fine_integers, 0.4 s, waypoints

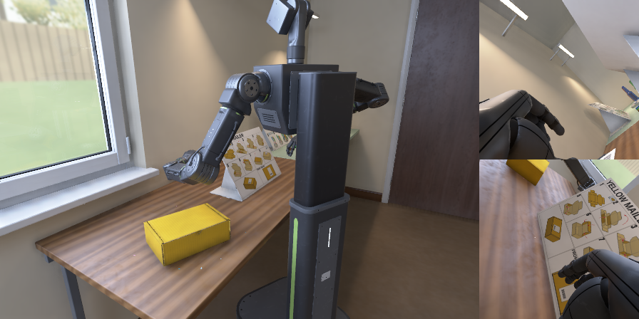R 282 -253 157, 0 0 -100, 25 97 0, 80, tips 13 -7 104, 17 86 105, 3 86 105, -11 86 102, -24 85 87. L 478 217 149, 49 -69 -53, -31 44 -84, 18, tips 13 -17 104, 13 -60 105, 5 -37 62, -8 -34 55, -18 -33 50. Base. Camera -750 720 552, 82 -49 -29, -52 -86 -1
28206,-25282,15707,-3977,-31150,48,7955,1283,-650,10447,1748,8560,10541,350,8570,10530,-1105,8627,10215,-2358,8539,8707,47783,21746,14889,-7665,24015,-13216,1815,1277,-1733,10433,1311,-5954,10529,527,-3662,6237,-793,-3358,5529,-1796,-3270,5028,0,0,0

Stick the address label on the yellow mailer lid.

28206,-25283,15701,-3974,-31151,49,7916,1303,-577,10456,1745,8570,10541,298,8549,10535,-1072,8575,10206,-2355,8500,8797,51561,16816,8722,-7719,23627,-13565,1768,1262,-1834,10460,1291,-6107,10579,529,-3661,6286,-893,-3357,5549,-1781,-3268,5038,12,-15,0
